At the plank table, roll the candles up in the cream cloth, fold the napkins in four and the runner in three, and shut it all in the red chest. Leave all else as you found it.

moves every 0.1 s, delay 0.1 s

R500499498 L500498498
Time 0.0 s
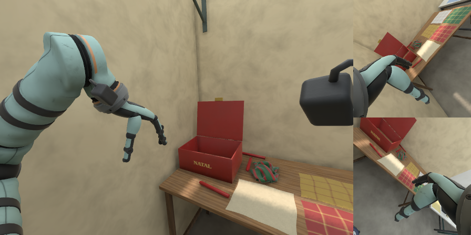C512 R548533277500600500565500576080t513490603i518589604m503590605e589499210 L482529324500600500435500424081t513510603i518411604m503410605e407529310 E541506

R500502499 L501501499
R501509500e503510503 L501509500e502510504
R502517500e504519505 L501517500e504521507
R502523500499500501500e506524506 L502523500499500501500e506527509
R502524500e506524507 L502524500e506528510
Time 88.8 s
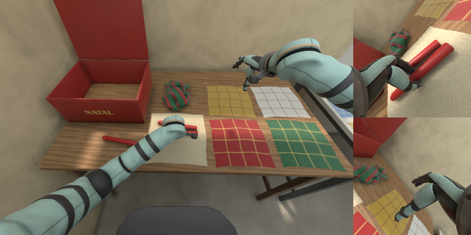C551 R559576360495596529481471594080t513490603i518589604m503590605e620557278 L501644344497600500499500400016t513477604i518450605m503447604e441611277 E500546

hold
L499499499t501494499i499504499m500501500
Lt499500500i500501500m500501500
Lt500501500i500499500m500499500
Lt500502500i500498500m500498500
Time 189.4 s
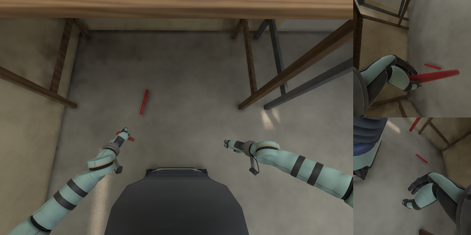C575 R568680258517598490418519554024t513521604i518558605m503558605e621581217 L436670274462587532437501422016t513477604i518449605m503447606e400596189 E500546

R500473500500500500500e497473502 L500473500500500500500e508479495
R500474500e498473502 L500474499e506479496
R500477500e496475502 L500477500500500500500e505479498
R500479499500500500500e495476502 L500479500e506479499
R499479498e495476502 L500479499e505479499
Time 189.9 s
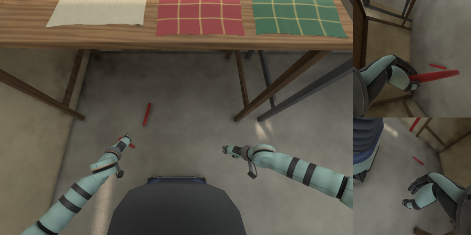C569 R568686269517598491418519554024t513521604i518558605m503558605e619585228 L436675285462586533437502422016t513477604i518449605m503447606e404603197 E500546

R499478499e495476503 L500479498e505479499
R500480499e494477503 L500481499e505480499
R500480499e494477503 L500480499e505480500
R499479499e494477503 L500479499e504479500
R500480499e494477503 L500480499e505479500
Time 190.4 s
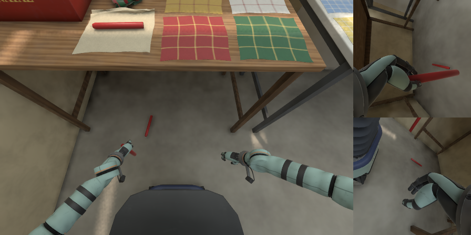C564 R568692279516598491418519554024t513521604i518558605m503558605e617589238 L436681295462586533437501422016t513477604i518449605m503447606e406609205 E500546

R500480499e494477503 L500481499e505479500
R499479499e494477503 L500480498e504479500
R499480498e494477504 L500480498499500500500e504479500
R500481498499500500500e494477504 L500481498e505480500
R500481498e493477504 L500481499e505480500
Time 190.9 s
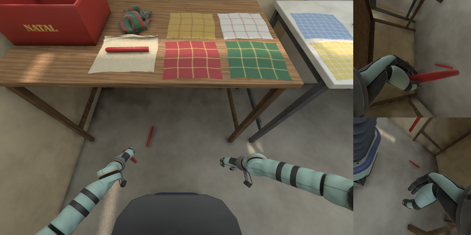C560 R568697287516598491418519554024t513521604i518558605m503558605e614592248 L436687303462587532437501422016t513477604i518449605m503447606e409613213 E500546

R500482498e492477505 L500483499e506480500
R500487497e489479507 L499487498499500500500e508481501
R499492498499500500500e492487507 L499492498e506488500
R500497498e497496504 L500497498e503497500
Re500501501
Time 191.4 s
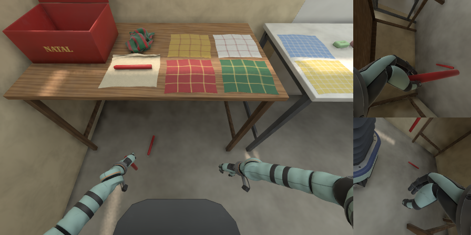C557 R568703293516598489418519554024t513521604i518558605m503558605e610596258 L436693309462587531437500422016t513477604i518449605m503447606e412618220 E500546

L500498500
hold
hold
R497485505t500495500i500505500m500505500
R495471512t500490500i500510500m500510500
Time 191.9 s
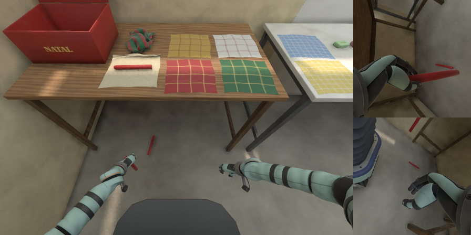C557 R568702293516598489418520554024t513521604i518558605m503558605e611595256 L436693309462587531437500422016t513477604i518449605m503447606e412618219 E500546

R494462516i500509500
R493457518
R493455519 Lt501485496i499507498
R492454520
R492454519
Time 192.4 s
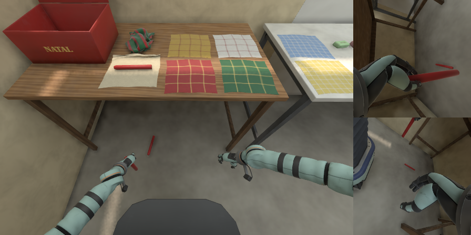C557 R565681303517598489418520554044t513511604i518568605m503567605e618583260 L436693309462587531437500422016t513477604i518449605m503447606e412618219 E500546

R493454519
R493454519
R492455519
R491455519
R491455518
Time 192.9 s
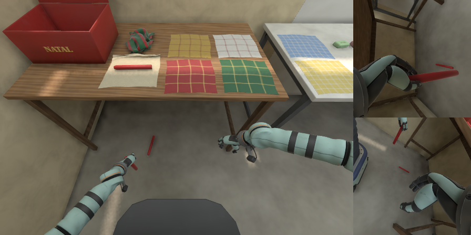C557 R561656314516598489418520554044t513511604i518568605m503568605e621570267 L436693309462587531437500422016t513477604i517448605m503447606e412618219 E500546

R490458516498504504500
R490463514497508508500
R491469512497510510500
R492473510496511512500
R491476508496511513500
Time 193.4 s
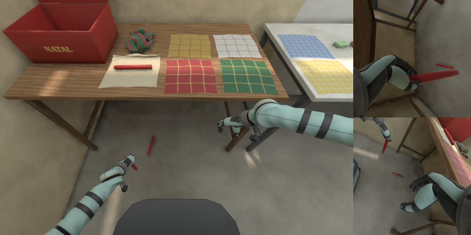C557 R555636322503599484423512563044t513511604i518568605m503568605e622562269 L436693308462587531437500422016t513477604i517448605m503447606e412617219 E500546

R491478507496511512500
R491478507496512512500
R491479506496512512500
R491479506496511512500
R491479506496511512500
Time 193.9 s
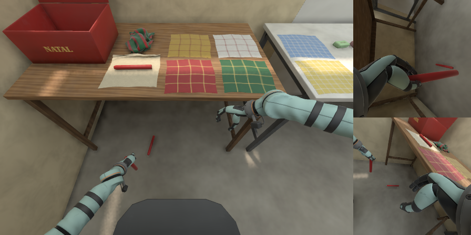C557 R549624327476595479437502578044t513511604i518568605m503568605e623560268 L436693308462587531437500422016t513477604i517448605m503447606e412617219 E500546

R490479506496512513500
R490479506496512513500
R490479505496511512500
R490479505496511512500e501495500
R491479506496511512500
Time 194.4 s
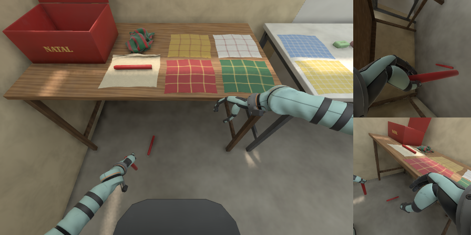C557 R543613330450584480457496590044t513511604i518568605m503568605e624558267 L436693308462587531437500422016t513477604i517448605m503447606e412617219 E500546

R490479506497511512500
R490479505497512512500
R490479505496512513500
R490480505496512513500
R490480505496512512500
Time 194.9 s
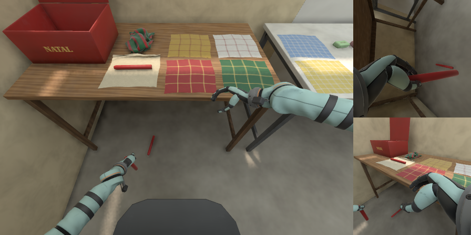C557 R537601335428568488479495598044t513511604i518568605m503568605e625555267 L436693308462587531437500422016t513477604i517448605m503447606e412617219 E500546

R489480504496511512500
R489481504496511511500
R491484503497509509500
R495488503498506507500
R497493501499503504500
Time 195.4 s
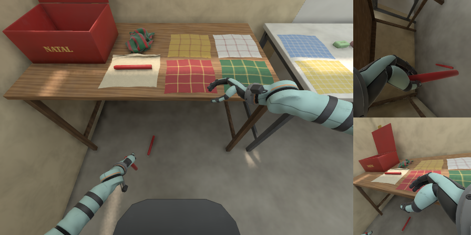C557 R532592338415552499499500600044t513511604i518568605m503568605e624561266 L436693308462587531437500422016t513477604i517448605m503447606e412617219 E500546

hold
hold
hold
B504504500
B511512500
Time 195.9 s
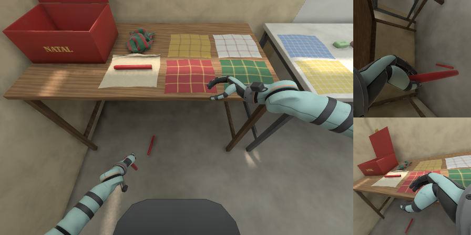C557 R531591338413550500500500600044t513511604i518568605m503568605e623562266 L436693309462587531437500422016t513477604i517448605m503447606e411618220 E500546

B518520500
B525527500
B531533500
B536539499
B540543499
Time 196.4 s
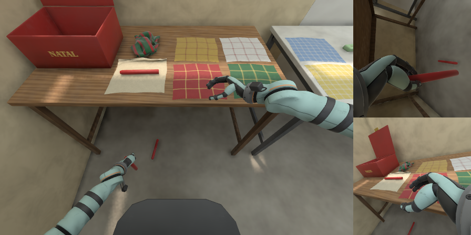C557 R531591339413550500500500600044t513511604i518568605m503568605e621562268 L436693309462587531437500422016t513477604i517448605m503447606e409618222 E500546

B543546500
B544547500
B544546500
B542545500
B539542499
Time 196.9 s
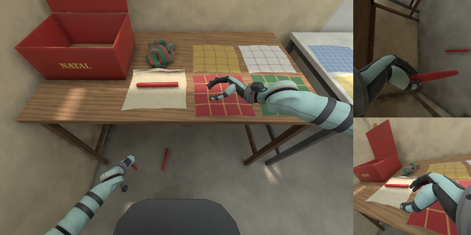C557 R532591338413550500500501600044t513511604i518568605m503568605e622562268 L436693308462587531437500422016t513477604i517448605m503447606e410617221 E500546

B535537499
B530532500
B523525500
B516517500
B508509500
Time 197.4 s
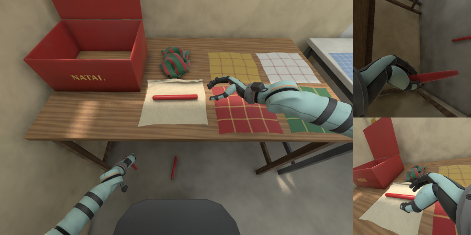C557 R532591337414550500500501600044t513511604i518568605m503568605e625562265 L437693308462587531437500422016t513477604i517448605m503447606e413617218 E500546

hold
hold
hold
hold
hold
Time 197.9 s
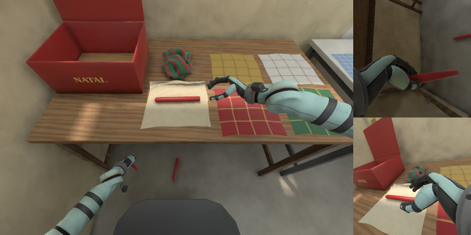C557 R531591338413550500500500600044t513511604i518568605m503568605e624562266 L436693309462587531437500422016t513477604i517448605m503447606e412618219 E500546

hold
hold
hold
R495505509
R488513520500499500500
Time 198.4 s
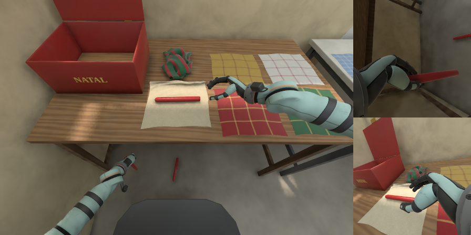C557 R531591339413550500500500600044t513511604i518568605m503568605e623563267 L436693309462587531437500422016t513477604i517448605m503447606e412618219 E500546

R484519527
R483523531501499500500
R484529526 Lt500485495i500507498
R487533518
R491529509
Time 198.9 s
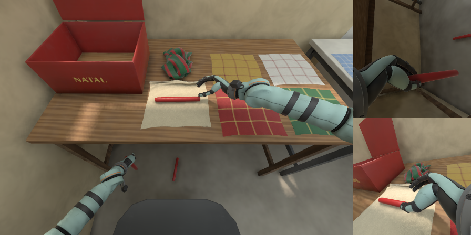C557 R523605353413549498498500600044t513511604i518568605m503568605e611569280 L436693308462587531437500422016t513477604i518448605m503447606e412617219 E500546

R496521502
R499511500
hold
hold
hold
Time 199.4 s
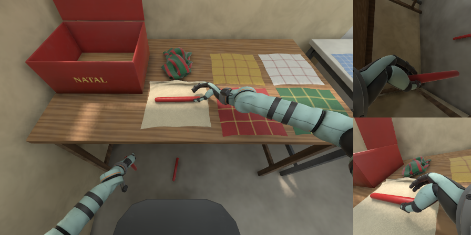C557 R521613355413550499498500600044t513511604i518568605m503568605e608572281 L436693308462587531437500422016t512476604i518448605m503447606e412617219 E500546

R500499498
R500501498
R499502499
R499503499
R500504499
R500504499
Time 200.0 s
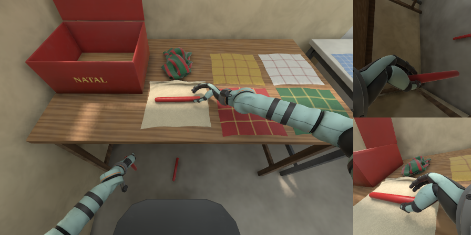C557 R521615355413550499498500600044t513511604i518568605m503568605e608572281 L436693308462587531437500422016t512476604i518448605m503447606e412617219 E500546

R500503499
R499502498
R499500498
hold
hold
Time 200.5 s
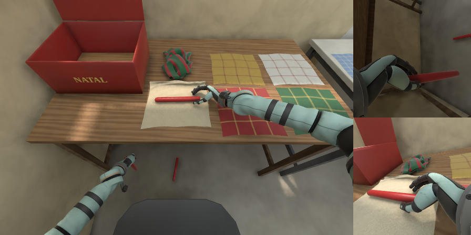C557 R521617355413550499498500600044t513511604i518568605m503568605e607573282 L436693308462587531437500422016t512476604i518448605m503447606e412617219 E500546

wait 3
R499498498
hold
hold
R499499498t500505500i500496500m500496500
R499499499499499500500t500506500i500495500m500495500
R499499499m500495500
Rt500504500i500496500m500495500e499498502
Rt500504500i500496500m500495500
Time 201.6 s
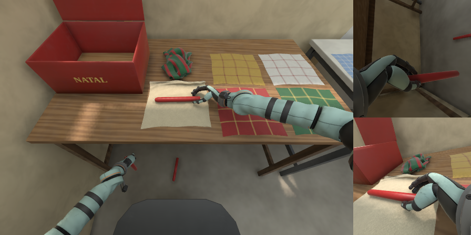C557 R521618355413550498498501600033t513516604i518563605m503562605e607569283 L436693308462587531437500422016t512476604i518448605m503447606e412617219 E500546

Ri500496500m500495500
Rt500503500i500496500m500495500
Rt500504500i500496500m500495500
Ri500496500m500495500
Rt499504500i500496500m500495500
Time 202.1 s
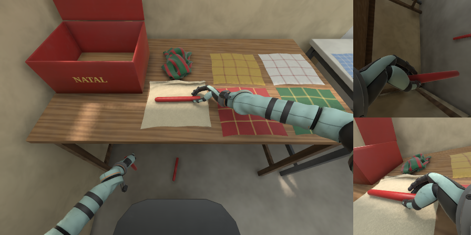C557 R521618355413550497498501600022t513521604i518557605m504555605e607570283 L436693308462587531437500422016t512476604i518448605m503447606e412617219 E500546

Rt499504500i500496500m500495500 Lt501486496m501508496
Rt500499500i500496500m500500499
Rt500499500i500496500m500500499
Ri500496500
Ri500496500
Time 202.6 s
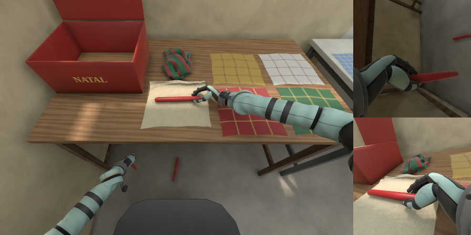C557 R521618355413550497497501600019t513520605i518551605m503554605e607570283 L436693308462587531437500422016t513477604i518448605m504447605e412617219 E500546

Rt500502500i500499500
Rt500508499i500498499m500499500
Rt500510498i500497498m500498499
Rt500508498
Rt500509498i500494498m500496499
